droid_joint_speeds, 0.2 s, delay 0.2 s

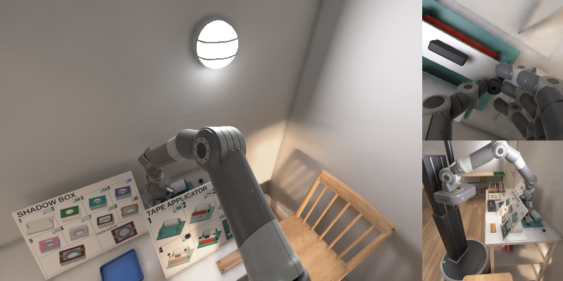R joints -19 59 25 80 -44 56 -106, 585 374 96, 0 0 -100, -81 58 0, 19, tips 0 -20 176, 30 12 175, 0 22 178, -30 13 175. Torso joints 858. Base. Camera 24 156 937, 77 -1 -64, -1 -100 0

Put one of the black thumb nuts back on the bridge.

[-0.27, -0.06, -0.40, -0.02, 0.47, -0.05, 1.85, 0.97, 0.000, 0.000, 0.000, 0.000, 0.000, 0.000, 0.000, 0.000, 0.000, 0.000, 0.000, 0.000, 0.000, 0.000, 0.000, 0.00]
